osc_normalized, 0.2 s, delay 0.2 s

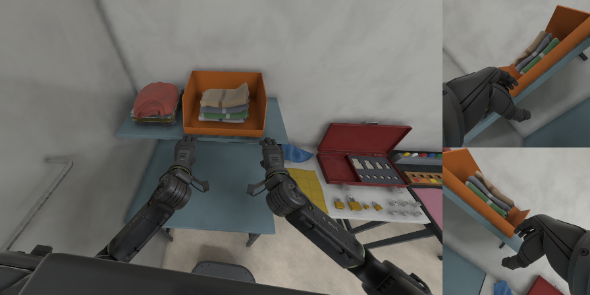R 488 -93 1157, 67 8 -74, 74 8 67, 57, tips 13 5 104, 18 74 105, 3 74 105, -11 75 102, -23 75 92. L 473 150 1156, 67 5 -74, -74 -4 -67, 57, tips 12 -5 105, 18 -75 105, 3 -74 105, -11 -75 102, -23 -76 91. Base. Head 7 50. Camera 128 9 1607, 63 8 -77, 12 -99 0

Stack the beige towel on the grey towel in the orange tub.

[-0.046, -0.038, -0.174, -0.005, 0.051, -0.025, -0.77, 0.000, -0.019, 0.000, 0.000, 0.018, 0.000, 0.000, 0.017, 0.000, 0.000, 0.017, 0.000, -0.002, 0.012, -0.006, -0.053, 0.022, -0.169, -0.007, 0.052, -0.001, -0.81, 0.000, 0.020, 0.000, 0.000, -0.021, 0.000, 0.000, -0.020, 0.000, 0.000, -0.023, 0.000, -0.001, -0.023, -0.009, 0.000, 0.000, 0.000, 0.000, 0.000]
